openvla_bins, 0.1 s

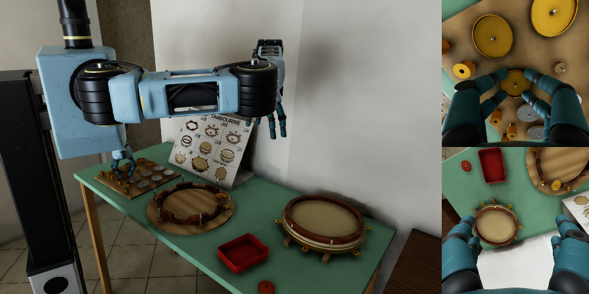R 135 -60 896, 0 93 38, -46 -34 82, 112, tips 19 -66 131, 19 66 131, -19 66 131, -19 -66 131. L -440 119 1349, 1 93 38, 88 -18 43, 22, tips 19 20 130, 19 -18 130, -19 -20 130, -19 18 130. Base. Camera 651, 0 -92 -38

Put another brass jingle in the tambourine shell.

128 128 128 128 128 128 255 128 128 128 128 128 128 128 128 128 128 128 128 129 117 123 128 128 128 12 128 128 128 128 127 129 128 128 128 128 130 129 128 128 128
